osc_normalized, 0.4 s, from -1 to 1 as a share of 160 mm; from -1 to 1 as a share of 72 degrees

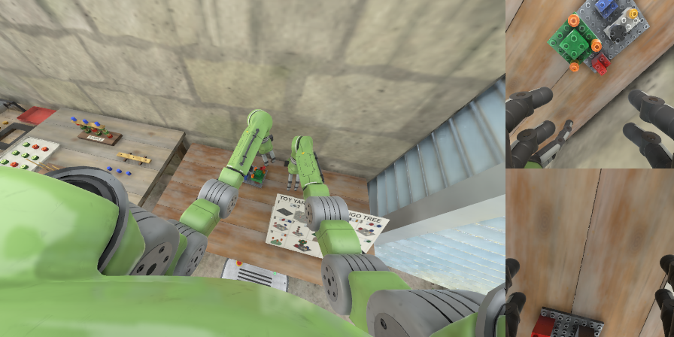R 583 -66 106, 0 0 -100, -97 -24 0, 126, tips 19 -74 147, 18 74 146, -18 74 147, -18 -74 146. L 599 87 218, 15 -10 -98, 76 64 5, 70, tips 18 43 146, 18 -43 147, -18 -42 147, -18 42 146. Base. Camera 101 18 893, 51 13 -85, 25 -97 0

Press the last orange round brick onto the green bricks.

[0.002, 0.000, -0.002, 0.000, 0.000, 0.000, -1.00, 0.000, 0.000, 0.000, 0.000, 0.000, 0.000, 0.000, 0.000, 0.000, 0.000, 0.000, 0.000, 0.060, 0.099, 0.492, 0.078, 0.089, -0.185, -0.94, 0.000, 0.123, 0.004, 0.000, -0.137, 0.002, 0.000, -0.135, 0.003, 0.000, 0.137, 0.003, 0.000, 0.000, 0.000]
